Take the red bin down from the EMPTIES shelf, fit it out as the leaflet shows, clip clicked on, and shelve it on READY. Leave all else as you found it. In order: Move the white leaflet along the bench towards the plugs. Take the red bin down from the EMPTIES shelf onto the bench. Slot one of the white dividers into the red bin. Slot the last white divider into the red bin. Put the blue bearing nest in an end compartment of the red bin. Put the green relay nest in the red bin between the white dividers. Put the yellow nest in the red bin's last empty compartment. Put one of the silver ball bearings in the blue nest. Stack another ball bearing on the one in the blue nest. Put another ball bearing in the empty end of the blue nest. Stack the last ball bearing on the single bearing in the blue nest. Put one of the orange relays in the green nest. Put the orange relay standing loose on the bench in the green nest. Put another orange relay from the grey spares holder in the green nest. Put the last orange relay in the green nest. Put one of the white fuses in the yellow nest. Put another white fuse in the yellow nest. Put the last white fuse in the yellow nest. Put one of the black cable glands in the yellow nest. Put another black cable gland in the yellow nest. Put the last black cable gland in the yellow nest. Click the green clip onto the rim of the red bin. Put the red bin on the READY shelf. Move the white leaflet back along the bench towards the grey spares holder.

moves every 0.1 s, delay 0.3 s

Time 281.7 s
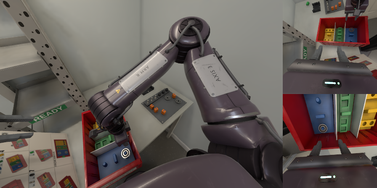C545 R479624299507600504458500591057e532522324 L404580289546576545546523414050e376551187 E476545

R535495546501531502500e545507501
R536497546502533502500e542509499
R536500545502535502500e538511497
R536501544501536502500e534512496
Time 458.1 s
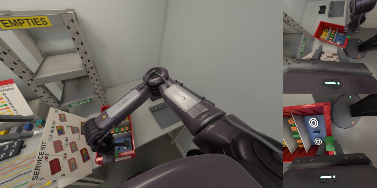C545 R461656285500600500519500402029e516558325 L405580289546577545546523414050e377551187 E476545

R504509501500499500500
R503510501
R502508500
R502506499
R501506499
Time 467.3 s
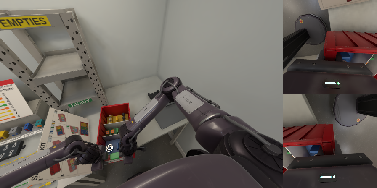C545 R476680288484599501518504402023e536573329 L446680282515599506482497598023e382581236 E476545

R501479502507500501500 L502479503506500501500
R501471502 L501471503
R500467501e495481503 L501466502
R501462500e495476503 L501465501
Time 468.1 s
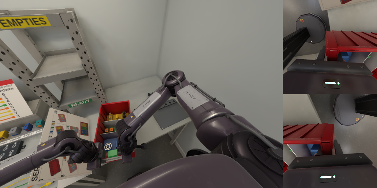C545 R476665287484599502518505402027e537564330 L446665282515599507483496598026e380575234 E476545

R504465503505497502500e503478501 L505467501506497502500e498482503
R506465504505496502500e506477501 L508467501506496502500e498472509
R508464505506496502500e509477500 L510466501506495503500e500470512
R510464506506494502500e513477499 L512466501506494503500e503468513
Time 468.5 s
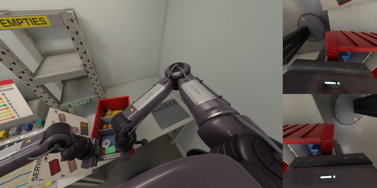C545 R477651287485599502518505402027e539556331 L447651282516599507482496598027e378570234 E476545

R510465507505493502500e518478499 L513467501505493502500e506464514
R511466508505492502500e520477498 L514468501505492503500e509462515
R511467509506492503500e521478496 L515468501505492503500e511461515
R510470508506493503500e519481496 L514472501505493503500e512466512
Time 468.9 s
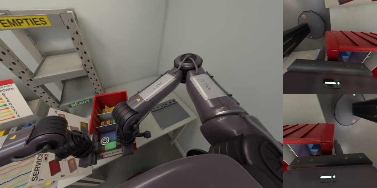C545 R480637289485599501526505403028e545547331 L450637282515598509474495597027e378557239 E476545

R508474506505494502500e515479494 L511477502506494503500e510475510
R504481505505496502500e510479494 L507483501505495503500e508482507
R501486503505497503500e506483495 L504488501505497503500e508485505
R500491501e503490497 L502493501e507486503
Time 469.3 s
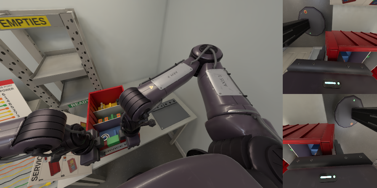C545 R484624293484599499537505407028e556539330 L456625282514599510463496593027e382541245 E476545

R499493501e500494498 L501495502e505488502
Re499495498
hold
hold
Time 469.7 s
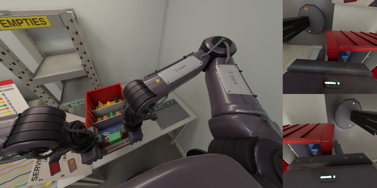C545 R486620294485599498541505409028e560534329 L458620282513599511459496591028e384535246 E476545

R499494500506500503500 L500496501506499504500
R498493500508500504500 L500495501508499504500
R498493501508500504500 L499495502508500505500
R498493500508500504500 L500495502508500504500
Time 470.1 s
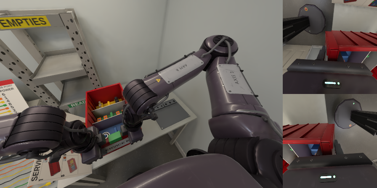C545 R486619294485599498541505409028e560533328 L458620282513599510459496591028e384534246 E476545

R499493500508500504500 L500495502508500504500
R498493501508500504500 L500495502508500505500
R498494501507500504500 L500495502507499504500
R498494501507500504500 L500496502507499504500
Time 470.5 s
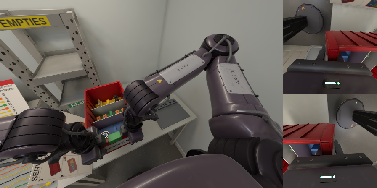C545 R486618295483599502541509409029e559532328 L458619282512598514459492591028e384534246 E476545

L500496502
R498494500
L500496501506500503500
hold
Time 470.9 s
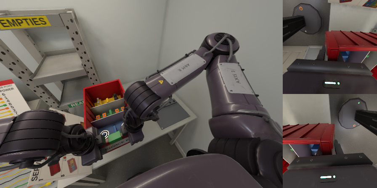C545 R486618295481598505541513410029e559531328 L458618283510598518459488590028e385533246 E476545

hold
L500497501 B500503500
B502511500
B504522500
B505533500
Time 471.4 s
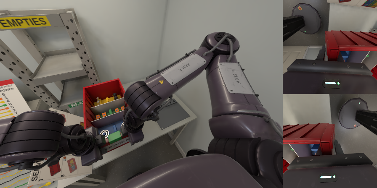C545 R486618295481598506541513410029e559531328 L458618283510598519459487590028e385533246 E476545

L492496498 B506542500
L493495497 B508549500
R495495498506500503500 B509553500
B508554500
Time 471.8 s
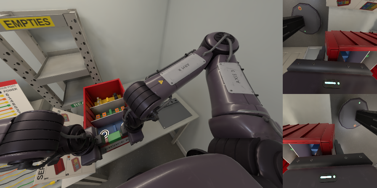C545 R485618295481598506541513410029e555531327 L457618283509598518460487591028e381533245 E476545

R502496501 B508553500
B508549499
B507543499
B505535500
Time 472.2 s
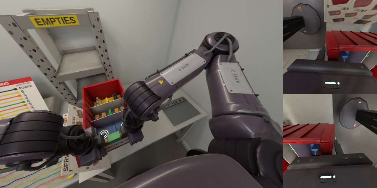C545 R486617295481598506541514410029e560531328 L458618283509598519459487590029e386532246 E476545

B504525500
B502514500
hold
hold
